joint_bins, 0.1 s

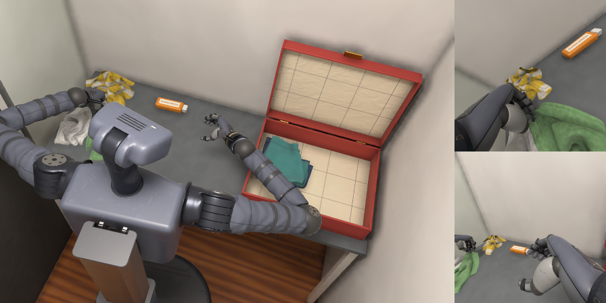R joints 32 59 -50 121 47 -26 68, 501 -103 192, 8 76 -64, 98 7 20, 52, tips 15 13 124, 21 80 125, 4 80 126, -12 81 122, -28 83 109. L joints 62 65 -83 99 48 -45 48, 571 347 80, 1 0 -100, -100 2 -1, 0, tips 15 -43 122, 19 -58 125, 4 -58 125, -13 -52 121, -28 -53 109. Torso joints 732. Base. Camera -425 -290 1484, 55 6 -83, 20 -98 7

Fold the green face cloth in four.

128 128 128 128 128 128 128 138 128 128 128 128 128 128 128 128 128 128 128 128 128 128 128 129 129 129 131 129 125 128 0 128 128 128 128 128 128 128 128 128 128 128 128 128 128 128 128 128 128 128
